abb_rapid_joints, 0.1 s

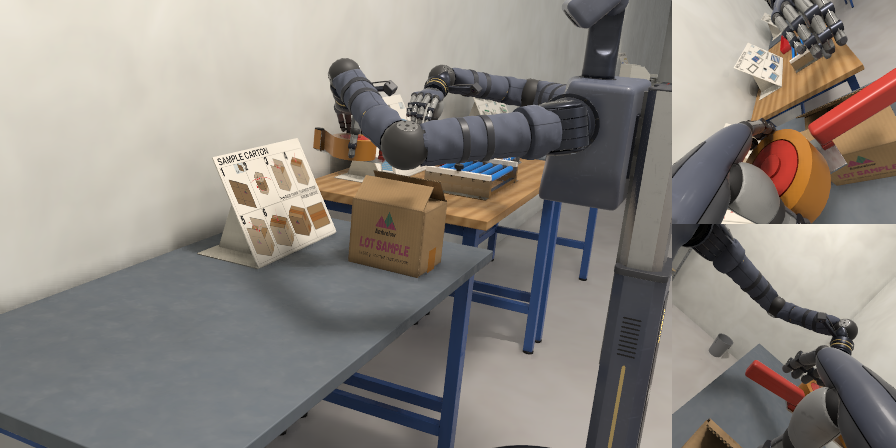R joints 88 48 -81 104 143 -52 -62, 455 -32 1143, -5 50 -86, -16 85 50, 89, tips 15 -5 124, 21 99 125, 4 99 125, -13 99 121, -28 99 105. L joints 78 46 -61 91 104 -72 -31, 565 142 1109, 3 -13 -99, -29 95 -13, 96, tips 14 2 125, 21 -116 117, 4 -115 120, -13 -111 118, -28 -110 99. Torso joints 726. Base. Camera -273 1869 1446, 44 -86 -27, -88 -47 7
T_ROB_R: MoveAbsJ [87.5,48.2,-80.8,103.8,143.3,-52.0,-61.8], vmax, fine, tool0;
T_ROB_R: g_MoveTo 88.9;
T_ROB_R: Set_thumb [14.7,-5.1,124.1];
T_ROB_R: Set_index [21.0,98.6,125.5];
T_ROB_R: Set_middle [3.8,99.0,124.8];
T_ROB_R: Set_ring [-12.7,99.1,121.4];
T_ROB_R: Set_little [-28.3,99.3,105.1];
T_ROB_L: MoveAbsJ [77.9,45.6,-61.2,90.7,104.3,-71.6,-31.2], vmax, fine, tool0;
T_ROB_L: g_MoveTo 96.0;
T_ROB_L: Set_thumb [13.9,2.0,125.0];
T_ROB_L: Set_index [21.4,-116.4,116.8];
T_ROB_L: Set_middle [3.9,-115.2,119.7];
T_ROB_L: Set_ring [-12.7,-111.3,118.4];
T_ROB_L: Set_little [-27.9,-109.8,98.5];
Set_torso [726.5];
Set_base [0.0,0.0,0.0];

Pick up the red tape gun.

T_ROB_R: MoveAbsJ [87.1,41.5,-79.3,99.3,145.3,-57.2,-65.1], vmax, fine, tool0;
T_ROB_R: g_MoveTo 88.5;
T_ROB_R: Set_index [21.0,98.0,125.1];
T_ROB_R: Set_middle [3.8,99.3,124.8];
T_ROB_R: Set_ring [-12.7,98.9,121.4];
T_ROB_R: Set_little [-28.3,99.4,105.4];
T_ROB_L: MoveAbsJ [79.5,41.2,-63.0,93.5,100.3,-68.6,-23.0], vmax, fine, tool0;
T_ROB_L: g_MoveTo 88.0;
T_ROB_L: Set_thumb [14.2,-35.3,124.1];
T_ROB_L: Set_index [20.0,-96.0,123.2];
T_ROB_L: Set_middle [4.0,-103.1,122.1];
T_ROB_L: Set_ring [-11.7,-104.4,120.4];
T_ROB_L: Set_little [-28.0,-110.7,98.2];
Set_torso [724.3];
